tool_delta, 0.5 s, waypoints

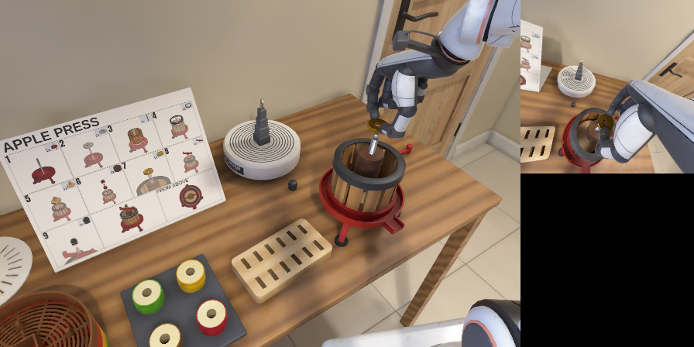R 241 441 600, -14 98 -12, -14 10 98, 19, tips 24 38 155, 25 93 156, 9 64 89, -14 60 80, -31 60 73. Base. Camera 711, 0 69 72, 100 0 0

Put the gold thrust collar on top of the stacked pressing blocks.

R500500504500499500485t501513495i502489496m500500500r500500500l501500500 B500500500
